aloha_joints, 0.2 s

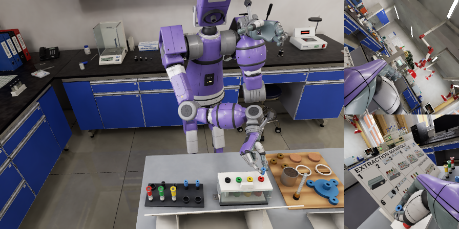R joints 52 -2 -55 79 -30 -91 143, 593 15 1011, 79 22 -57, 27 -96 0, 3, tips 15 35 125, 16 60 125, 7 45 63, -10 42 56. L joints 68 -11 -21 133 -11 -97 100, 456 3 1467, 68 -73 7, -73 -68 -4, 96, tips 15 12 123, 21 -106 124, 4 -106 125, -13 -107 122. Torso joints 523. Base. Camera 1079 -380 1670, -81 13 -58, 20 98 -7
[1.189, -0.193, -0.368, 2.325, -0.197, -1.695, 1.752, 1.00, 0.015, 0.012, 0.123, 0.021, -0.106, 0.124, 0.004, -0.106, 0.125, -0.013, -0.107, 0.122, 0.901, -0.031, -0.966, 1.374, -0.523, -1.580, 2.487, 0.03, 0.015, 0.035, 0.125, 0.016, 0.060, 0.125, 0.007, 0.045, 0.063, -0.010, 0.042, 0.056, 0.523, 0.000, 0.000, 0.000]

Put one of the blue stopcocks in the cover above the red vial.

[1.188, -0.193, -0.368, 2.324, -0.197, -1.694, 1.752, 1.00, 0.015, 0.012, 0.123, 0.021, -0.106, 0.124, 0.004, -0.106, 0.125, -0.013, -0.107, 0.122, 0.899, -0.031, -0.965, 1.371, -0.523, -1.575, 2.488, 0.00, 0.016, 0.047, 0.121, 0.018, 0.048, 0.122, 0.006, 0.044, 0.063, -0.010, 0.042, 0.056, 0.523, 0.000, 0.000, 0.000]
